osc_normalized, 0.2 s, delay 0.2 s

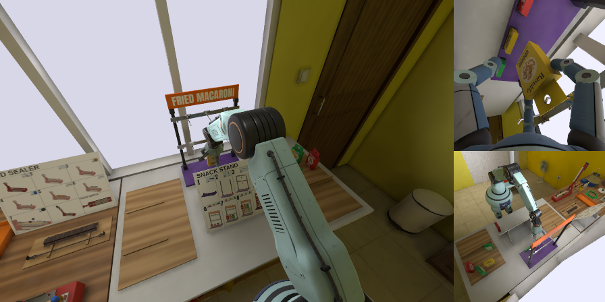R 706 10 951, 41 -8 -91, 91 1 41, 88, tips 0 -58 147, 43 22 147, -44 23 147. Base. Camera 47 180 1578, 70 -26 -66, -35 -94 0

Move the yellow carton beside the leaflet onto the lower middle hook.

[0.076, 0.003, -0.006, 0.000, 0.000, 0.000, -0.03, 0.000, 0.000, 0.000, 0.000, 0.000, 0.000, 0.000, 0.000, 0.000, 0.000, 0.000, 0.000]
